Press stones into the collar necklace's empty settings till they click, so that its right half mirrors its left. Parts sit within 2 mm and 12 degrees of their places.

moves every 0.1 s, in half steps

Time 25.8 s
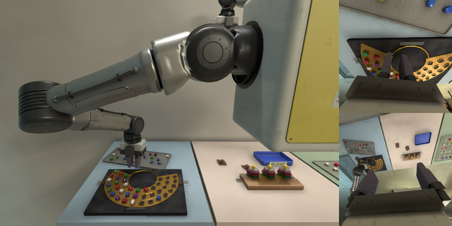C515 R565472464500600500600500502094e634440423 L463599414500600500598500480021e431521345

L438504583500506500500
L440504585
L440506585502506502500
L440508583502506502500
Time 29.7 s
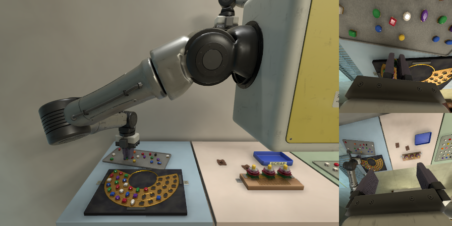C515 R565472464500600500600500502094e634440423 L457598428499600501597501476010e436530352

L568496423500494498500
L566496425500494498500
L566498423498494498500
L568498423498494500500
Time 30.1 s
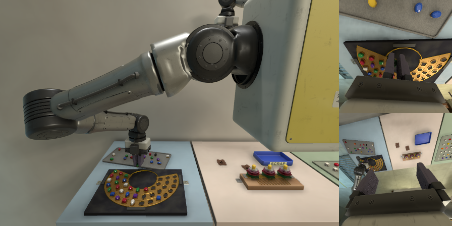C515 R565472464500600500600500502094e634440423 L471597412500600500598500481010e432524345

L568500423500492500500
L566502425500492500500
L566504425500494498500
L566506425500494498500
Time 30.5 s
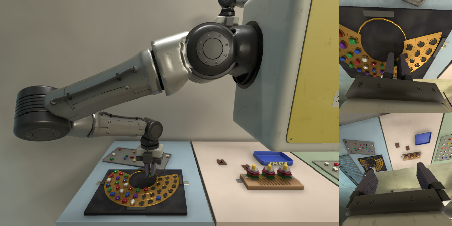C515 R565472464500600500600500502094e634440423 L486598395500600501599500486010e432523340

L561508429498494500500
L553510437498494500500
L542514454500496500500
L527516471500498500500
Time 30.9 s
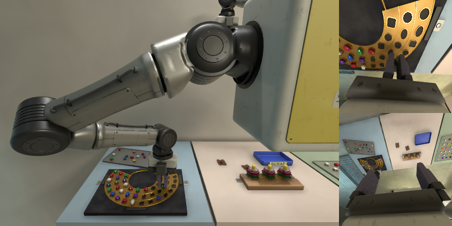C515 R565472464500600500600500502094e634440423 L497600382500600501600500490010e435529335

L513518485
L504518496
L500512500
hold
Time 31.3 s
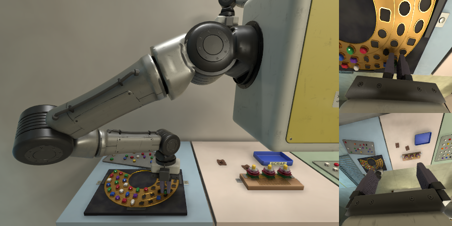C515 R565472464500600500600500502094e634440423 L499603380500600500600500490010e436533334

hold
L500506500
L500510500
L500512500
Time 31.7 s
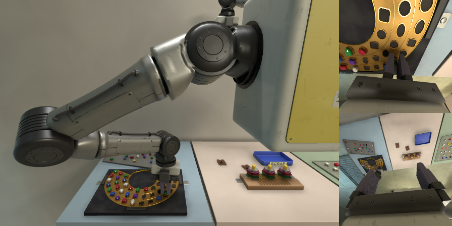C515 R565472464500600500600500503094e634440423 L499605380500600500600500490010e437533333

L500508500500498500510
L500504500500498500504
L500502500500500500500
hold
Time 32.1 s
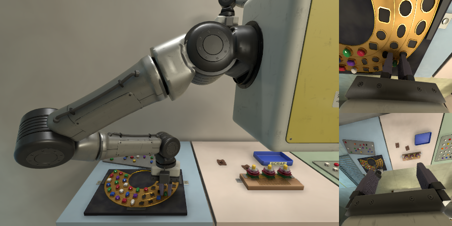C515 R565472464500600500600500502094e634440423 L499606380500600500600500491014e437534333

L500498500
L498488500
L498480500
L500486500
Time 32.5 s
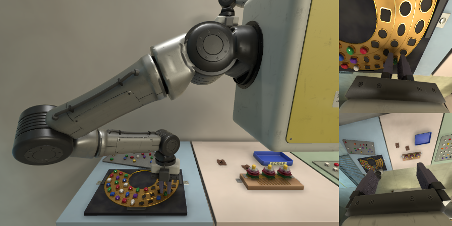C515 R565472464500600500600500502094e634440423 L499603380500600500600500491014e436533334

L502494500
hold
L500500500500500500485
hold
hold
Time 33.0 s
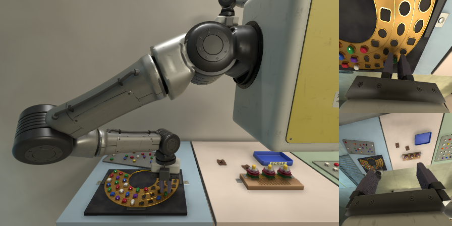C515 R565472464500600500600500502094e634440423 L499603380500600500600500491014e436532334

hold
hold
hold
hold
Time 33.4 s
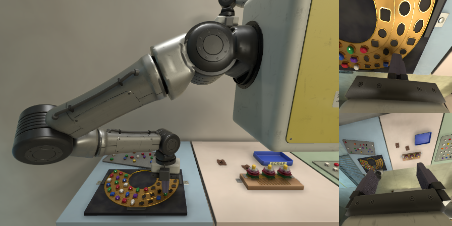C515 R565472464500600500600500502094e634440423 L499603380500600500600500491000e436532334

L500506500
L500514500
L500520500
L500524500
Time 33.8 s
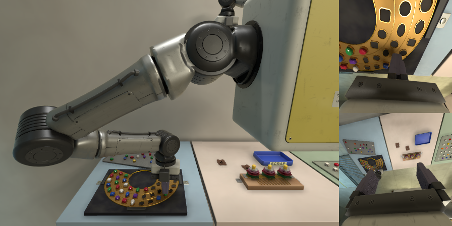C515 R564472464500600500600500503094e634440423 L499604380500600500600500491000e437533333

L500528500
L500530500
hold
hold
L500502500
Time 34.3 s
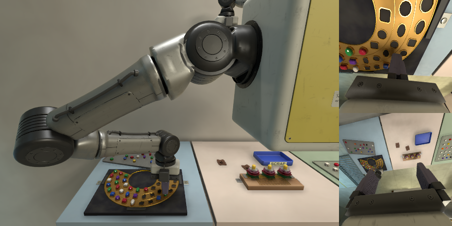C515 R564472464500600500600500503094e634440423 L499604380500600499600500491000e437534334

L500478504502500500521
L493468520502498500500
L480472541502496500500
L471486568502496500500
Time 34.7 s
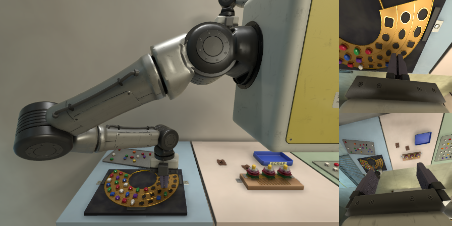C515 R565472464500600500600500503094e634440423 L497599385500600500600500492006e435531336

L466494586500496500500
L463496596500494500500
L461496596500494500500
L461498594500494500500
